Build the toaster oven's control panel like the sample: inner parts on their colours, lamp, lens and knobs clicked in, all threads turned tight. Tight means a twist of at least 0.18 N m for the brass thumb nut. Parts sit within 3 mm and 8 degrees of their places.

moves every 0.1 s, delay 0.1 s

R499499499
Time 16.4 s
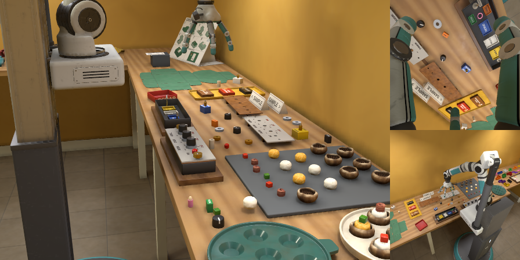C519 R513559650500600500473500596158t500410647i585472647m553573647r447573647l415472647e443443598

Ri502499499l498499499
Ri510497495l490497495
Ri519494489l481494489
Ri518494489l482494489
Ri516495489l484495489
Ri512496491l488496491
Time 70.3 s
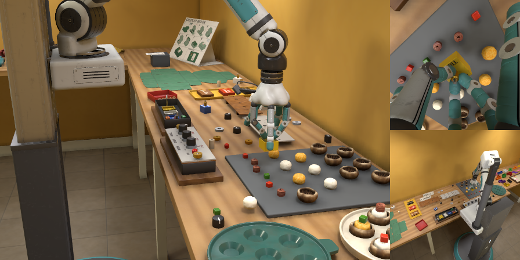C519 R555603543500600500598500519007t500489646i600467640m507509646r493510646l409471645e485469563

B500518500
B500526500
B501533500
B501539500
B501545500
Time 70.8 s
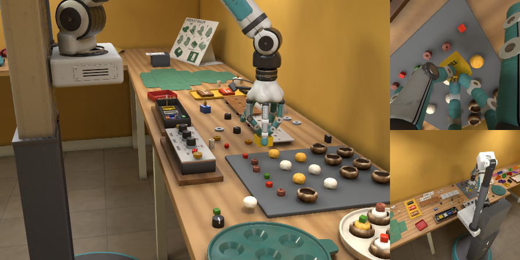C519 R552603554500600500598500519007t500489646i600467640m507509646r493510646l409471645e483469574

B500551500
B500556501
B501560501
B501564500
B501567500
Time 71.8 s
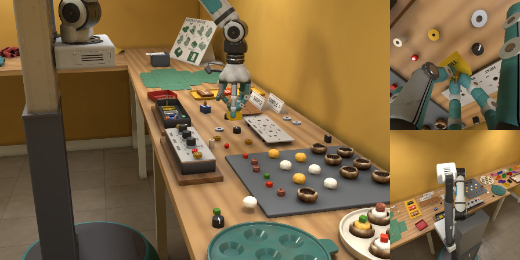C519 R536603618500600500598500520007t500489646i600467640m507509646r493510646l409471645e466469637

B501570500
B501568500
B500565500
B500561500
B501556500
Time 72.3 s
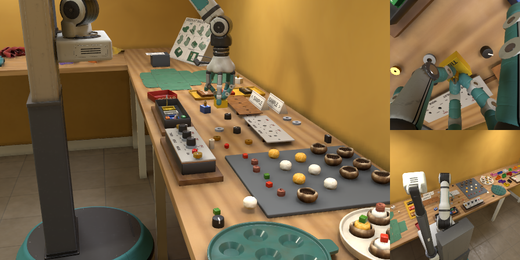C519 R525603658500600500598500520007t500489646i600467640m507509646r493510646l409471645e454469680

R499499499 B501551501
B501546501
B500540500
B500534500
B500527500
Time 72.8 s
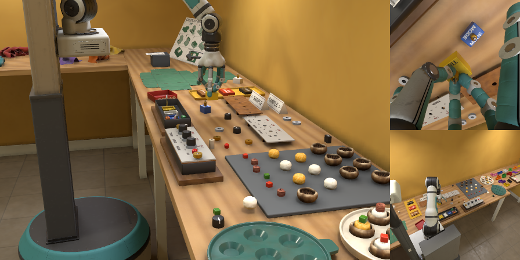C519 R519603681500600500598500520007t500489646i600467640m507509646r493510646l409471645e449469700

B501519500
B500512500
B500506500
B502507500
B505516500
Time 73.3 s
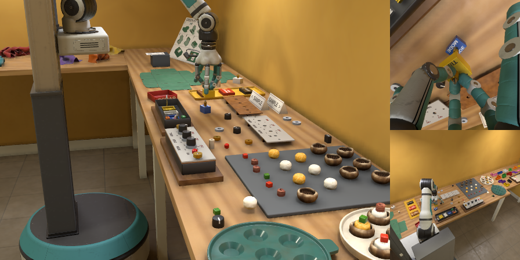C519 R516603690500600500598500520007t500489646i600467640m507509646r493510646l409471645e446469709

B508530500
B510542500
B513551499
B514557499
B515561500
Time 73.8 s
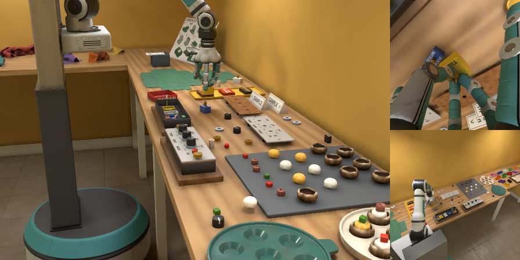C519 R516603707500600500598500520007t500489646i600467640m507509646r493510646l409471645e446468727

B515562500
B516560500
B514556500
B512549500
B510539499
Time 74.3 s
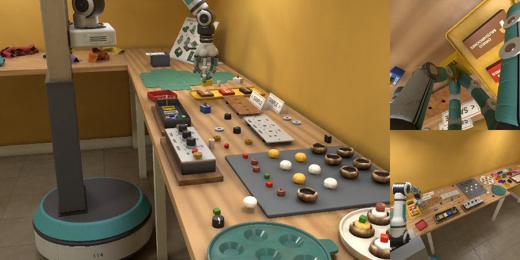C519 R515603744500600500598500520007t500489646i600467640m507509646r493510646l409471645e445469765

B508528499
B504517500
hold
hold
hold
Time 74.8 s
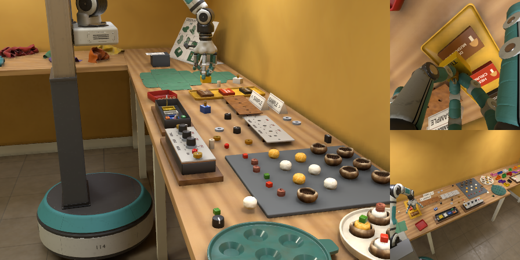C519 R514603755500600500598500520007t500489646i600467640m507509646r493510646l409471645e444469774

hold
hold
hold
Rm493493495l501500500
hold
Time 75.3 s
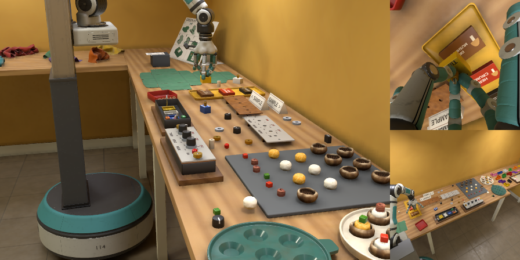C519 R514603754500600500598500520007t500489646i600467640m507509646r493510646l409471645e445469774

hold
R496494494
R491489485
R484488472
R478491460
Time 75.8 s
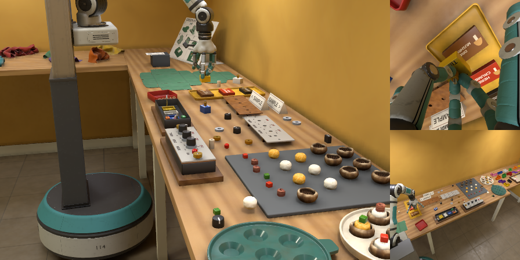C519 R513601751500600500598500519007t500489646i600467640m507510647r493510646l410471645e443467773

R473495451
R471498448
R470499446
R470499446
R470499446
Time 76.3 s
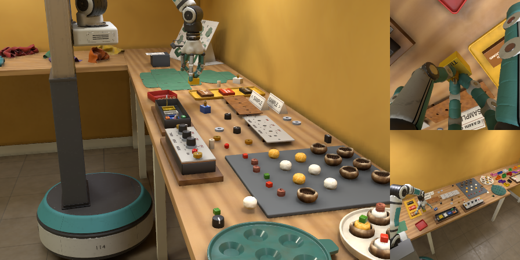C519 R499599725500600501598499520007t500489646i600467640m507510647r493510646l410471645e436465761

R471499447
R470499447
R470499448
R472499451
R475499456
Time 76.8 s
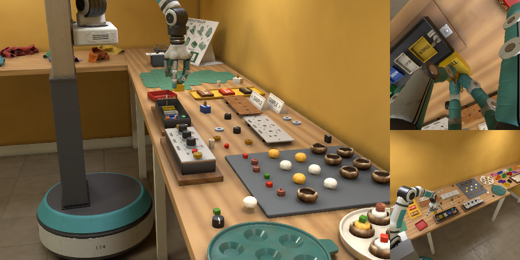C519 R484599696500600501598500520007t500489646i600467640m507510647r493510646l410471645e429468747

R481500468
R489501481
R495501493
hold
R499498501499501500500
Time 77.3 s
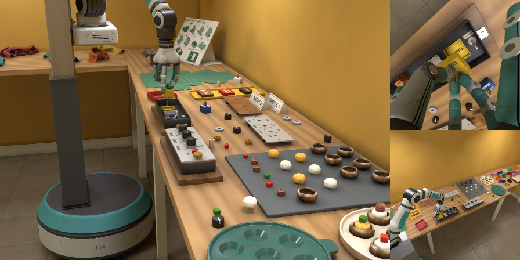C519 R476600681500600501598500520007t500489646i600467640m507510647r493510646l410471645e425471740

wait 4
R500499501
hold
hold
hold
R500501502
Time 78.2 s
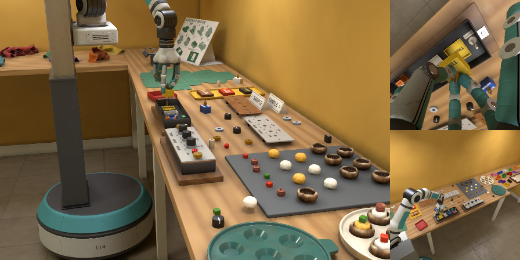C519 R476600681500600500598500519007t500489646i600467640m507510647r493510646l410471645e425471740

R500505503501500501500m494492494r505493495l501500500
R499511504502501501500
R499516504502502501500
R499518504
R499517503500501500500
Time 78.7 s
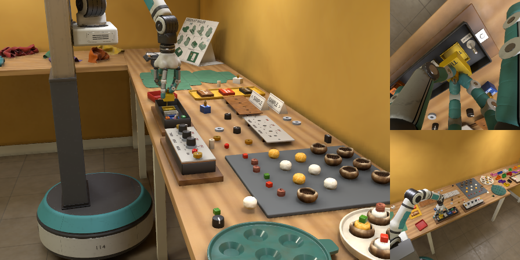C519 R476606682498600502599501517007t500489646i600467640m507510646r493510646l411471645e427474738

R499512501
R499507501
R499503501
hold
hold
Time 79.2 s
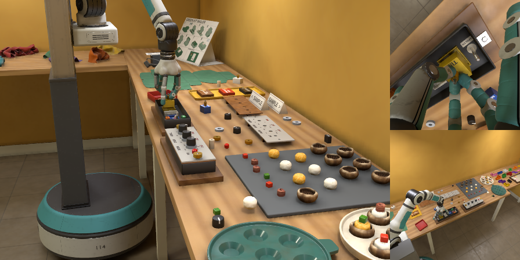C519 R476611683499600502599501516007t500489646i600467640m507510646r493510646l411471645e429478737

hold
R499500500
R499503500
R499504500
R499503500
R499503501
R499504501
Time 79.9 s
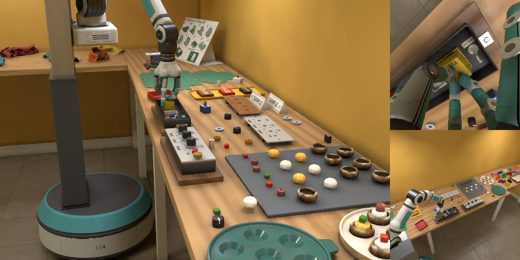C519 R476613682499600502599501516007t500489646i600467640m507510646r493510646l411471645e429479736

R499504501
R499503501
R499502501
hold
hold
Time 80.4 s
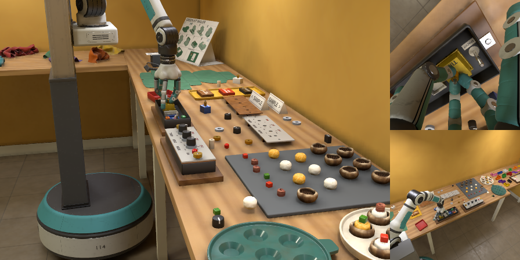C519 R476615682499600502599501516007t500489646i600467640m507509646r493510646l411471645e430480735

R499498500t500508496m496494496r504495497
Rt500503499m499498499r501498499
Rt500499500m500501500r499500500
hold
Rt500499499m500500499r500501499
R499498501m500501499r500501499
R499493501t500497500i501500499m502502500r498503500l498500499
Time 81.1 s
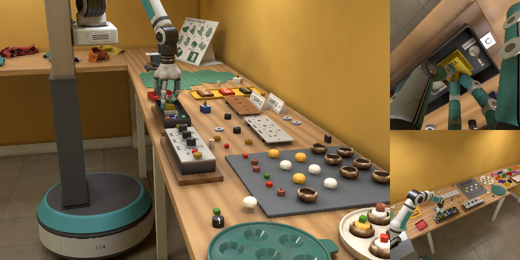C519 R476615682499600502599501516011t500487647i600467640m508511647r492511646l411471645e430480735

R500487501t500492500i505499496m504506500r496505500l491497495
R499481501t500492500i508498494m505506500r496506500l487496493
R500479502i510497492l483495490
R502483506500501500500i508497493m502503501r498503501
R506491514500503500500l490497492
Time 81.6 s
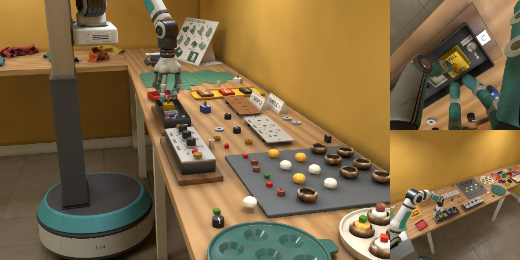C519 R476608682499600502599501516025t500479646i608465634m512517646r488516646l398467638e428476737

R512497528500506500500i504499496l494498495
R518499541500509500500
R522499550500510500500i504499496
R524499555500510500500l499499499
R525499556499511500500
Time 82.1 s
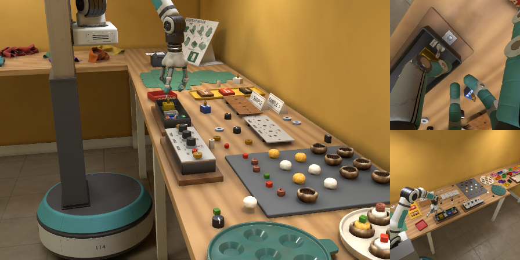C519 R484606699499600502600501504028t500478646i610465632m513518647r487518647l388464630e431471746

R525499556500511500500
R525499556500511500500
R525499556500510499500
R524499556500510499500
R524498555500511500500
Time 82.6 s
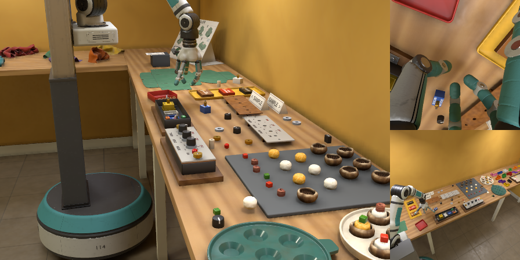C519 R498606729499600501599501484028t500478646i610465632m513518647r487518647l387463629e438467761

R525499555500511500500
R525499556501511499500
R525499556501511499500
R524499555500511500500
R524499555500510500500
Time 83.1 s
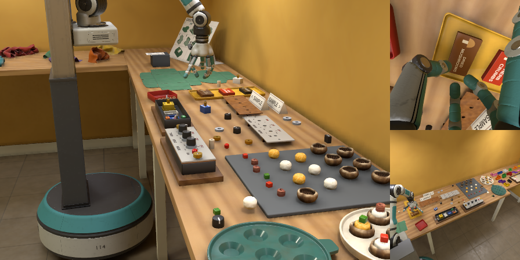C519 R512606760499600501593501464028t500478646i610465632m513518647r487518647l387463629e445468776

R525499555500510499500
R525501555500511499500
R524504555500511499500
R523511551501510499500
R520519545501509500500
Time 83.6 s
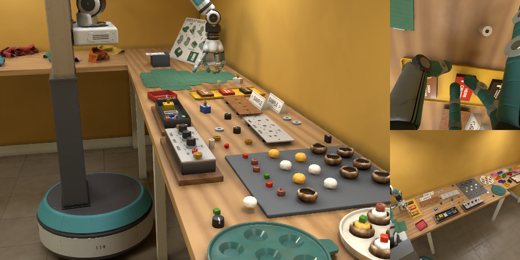C519 R525607790500600499584500446028t500478646i610465632m513518647r487518647l387463629e451474791

R514519532500507500500
R509513520500505499500
R504506508
hold
hold
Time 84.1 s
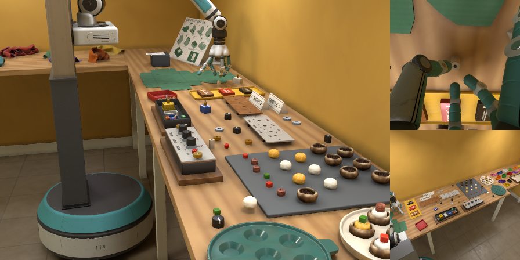C519 R532615806500600499577500437028t500478646i610465632m513518647r487518647l387463629e457483799

hold
hold
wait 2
R499499498
hold
hold
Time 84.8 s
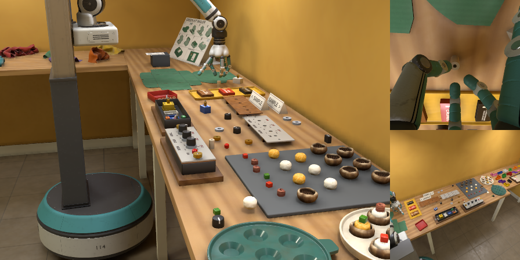C519 R532615805500600500578500437028t500478646i610465632m513518647r487518647l387463629e457483799

hold
R499502500
R498507499
R498513499
R499517499t500501501i503499497m499498500r501499500
R499515499t500500501m499499499
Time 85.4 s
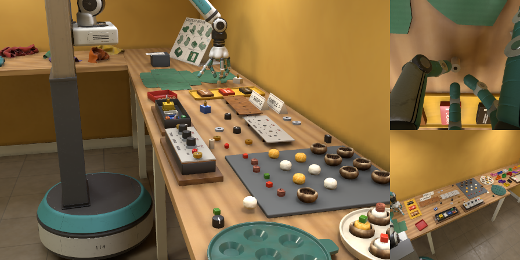C519 R532618805500600500578500437028t500478646i610465632m513518647r487518647l387463629e458485799

R499510499t500504498i501499499m497496498r503496498l501501501
R499505500t500502500i503499497m499499500r501499500l500501500
Rt500505500m498497500r502497500l500500499
Rt500503501m498497501r502497501
R499499499t500505500i502499498m497496500
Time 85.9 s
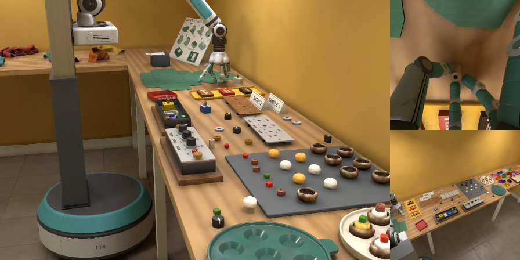C519 R532623805500600500578500437022t500481646i611464631m511515646r489516646l388464630e460488799

Rt500505500m497496500r503496500
Rt500503500r503495500l499500500
Rt500501499m499499499r501499499
Rt500505497i500500499m497496498r502497498l501500501
R499494499t500508496i497501503m496495497r503496497l506502505
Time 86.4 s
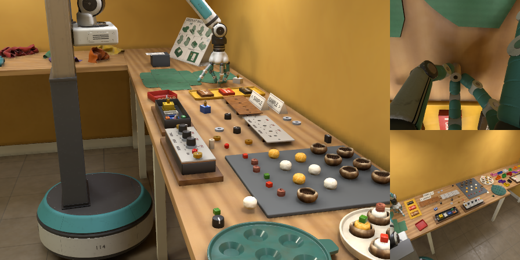C519 R532623805500600500578500437015t500484648i612463630m509513647r491512648l386463628e460488799

R498487497501501500500t500506497i495502505m497496498r503497498l506502505
R493476489501506500500i496501504m497496497l506502505
R487467478500512500500i496501503r503496497l506502505
R481462464500518500500i497501503l506502505
R475464452500523500500i498501501m497495497l506502504
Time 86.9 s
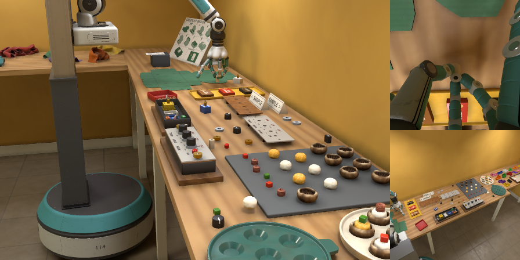C519 R529614800500600500571500430014t500486647i605466636m509512647r492512647l394466635e456480796

R471473446500526500500t500506497i499500500l506502504
R470483445500526501500i498501502m496495497l506502504
R470492445500526501500t500507496i494502504r503495497l507502504
R470497444499526501500l507502504
R469499444499526500500
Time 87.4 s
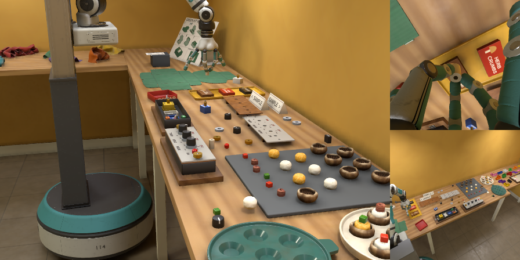C519 R515602773500600501532501405013t500486647i601467639m509512647r492512646l403469641e444466782

R469499445500526500500i496501502l505502502
R470499445500526500500i496501502
R470500445499526501500i496501502l502501501
R470499445499526501500i496502502
R469499445499526500500
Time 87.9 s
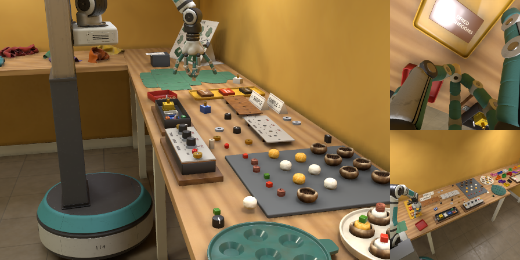C519 R499602742500600501484501401013t500486646i594469643m509512647r492512646l411471645e437463768

R469499445499526500500i496501502m495495497
R470499446500526500500
R470499446500526500500
R470499446499526500500
R473499451499524500500
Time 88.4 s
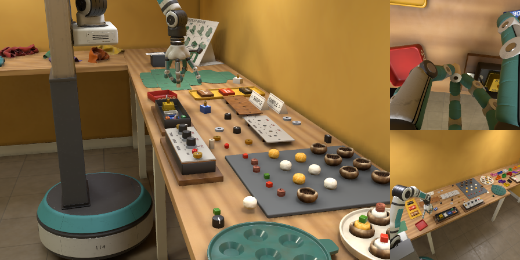C519 R483602712501600501439501421013t500486646i589471645m509512647r491512646l410471645e429464754

R477500460499521501500
R485500474499514501500
R492501487499508500500
R496501496
hold
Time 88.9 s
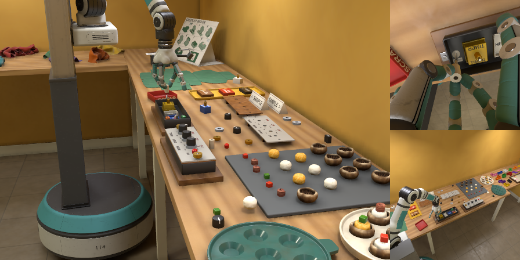C519 R473603693500600500416500445013t500486646i589471645m509512647r491512646l410471645e425466745

hold
R500499501500500500500
hold
R500500502499500500500
R500501502498500500500
R500502502498500500500
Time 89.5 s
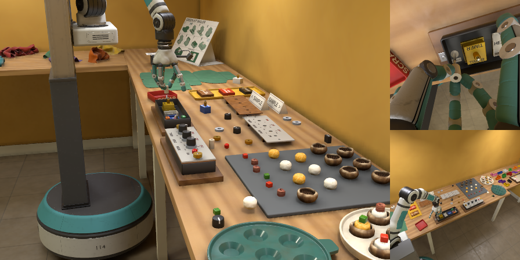C519 R473603693500600499416500446013t500486646i589471645m509512647r491512646l410471645e425467745

R500503502498500500500
R500504502498500500500t500506497m496494496r504496497
R500504501
R500504501
R499504500
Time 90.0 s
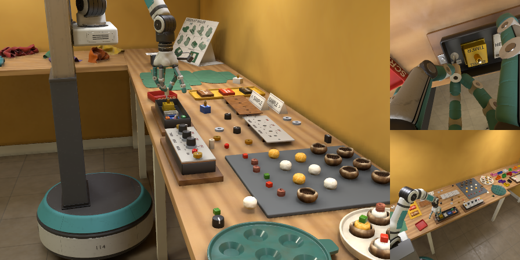C519 R474606694500600496416498446013t500486647i589471645m509512647r492512646l410471645e426467745

R499504500
R499504501
R499503501
hold
hold
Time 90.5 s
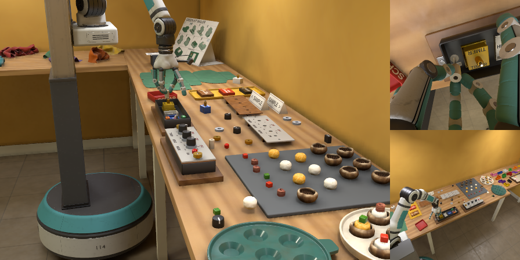C519 R474608693500600496416498446013t500486647i589471645m509512646r492512646l410471645e427469744

hold
hold
hold
R499498503m495495497r502495498
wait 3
R499502501t501510494i501500499m493492494r505493495l499500500
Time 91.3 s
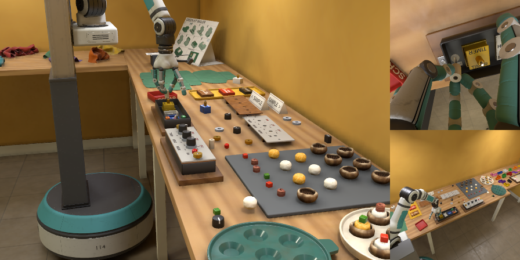C519 R474608694500600496416498446013t500486647i589471645m509512647r491512647l410471645e427468744

R499505501t501512493m492490493r507491494
R499510501t501512493
R500514502l501500500
R500517502i499500500
R499517503
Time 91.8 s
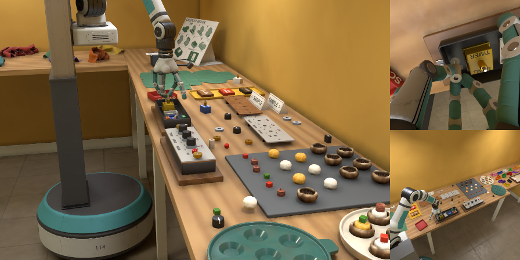C519 R474613694500600496416498446012t500487646i590471644m509512647r492512646l410471645e428471743

R499512503
R500508503t500508496m493492495r505493496
R499504504t500502499m498497498r502497498
Rt500499501m500500499r500499500
Rt500498500m500500499r499500499
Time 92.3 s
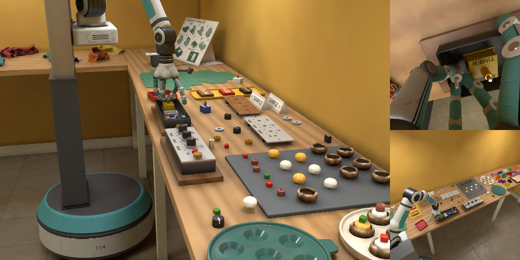C519 R474617694500600496416498446014t500488645i589471645m510513647r492513647l411471645e430474741

Rr499500499
Rt500497500m500500499
R498500504t500494502i502499499m501501500r498501500l499500499
R498495504t500491502m502502500r497503500
R498489504t500490502m502503500r496503500
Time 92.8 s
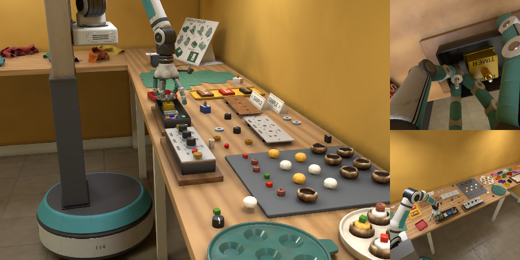C519 R474617694500600496416498446017t500487644i589471644m511515647r491515646l410471644e430474741

R499479504t500491502i501500500m501501500
R499474504t500494502i523493485r499500500l477492485
R501477504500499500500t500504499i521494486m497497498r502497499l479493486
R504485507501496500500t500510496i511497493m495493496r505493497l489496492
R511493517501491501500t500502500i506498495m499499500r501499500l494498494
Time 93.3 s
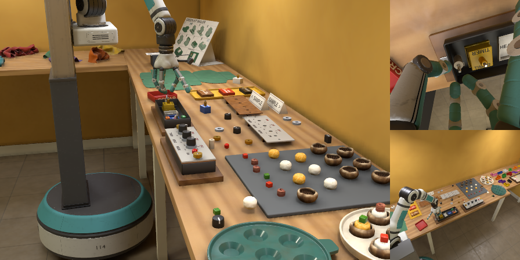C519 R474607696500600496417498445022t500481646i609465633m511515646r489516646l392465633e427468745

R518497529500486501500t500500501i503499497m500499500r500499500l497499497
R526499541500482500500t500503499i499500501m498497499r502497499l501500501
R531499549500480500500t500498501i502499498m501502501r499502501l499500499
R532499552501479501500
R532499551501478501500l498499498
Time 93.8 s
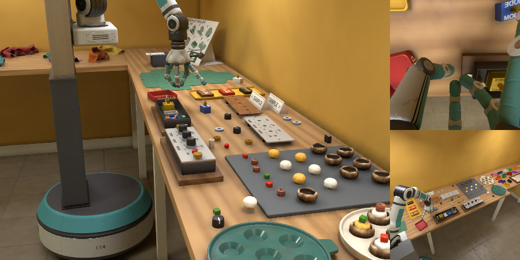C519 R487606715500600496437497422016t500484645i612464630m509513645r491513645l390464631e432466754

R532499551501478500500l499500500
R532499551501479500500
R532499551501479500500l499500500
R532499550501478500500
R532499550501478500500
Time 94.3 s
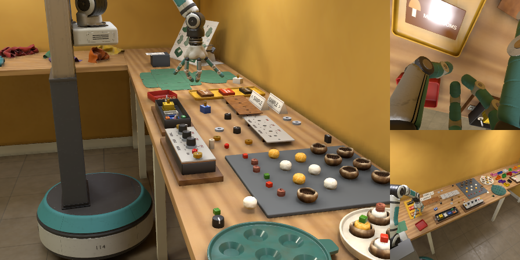C519 R505606743500600497473497404021t500481646i612463630m511515646r489515646l387464629e441467767

R532499550501479500500
R532499551501479500500
R532499551501479500500
R532499550501479500500
R532499550501479500500
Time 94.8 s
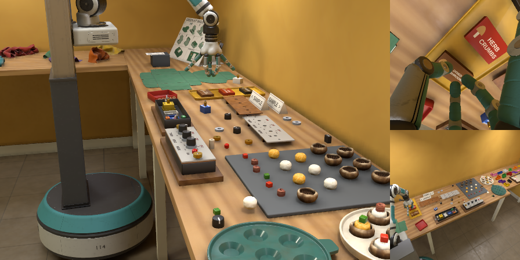C519 R523606770499600498513498401022t500481646i612463630m511515646r489515646l387464629e449472781

R532499550501479500500
R532499550501478500500
R532499550501478500500
R532499550501479500500
R532499550501479499500
